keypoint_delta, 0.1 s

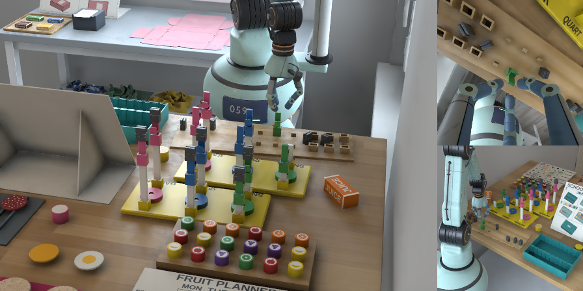R 180 756 1706, 0 100 0, -99 0 13, 28, tips 0 -22 146, 19 11 146, -19 11 147. Base. Camera 862, 1 46 89, 100 -1 0

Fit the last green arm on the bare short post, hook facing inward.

R500507499504500500495500501t500500500i500500500m500501500 B500500500
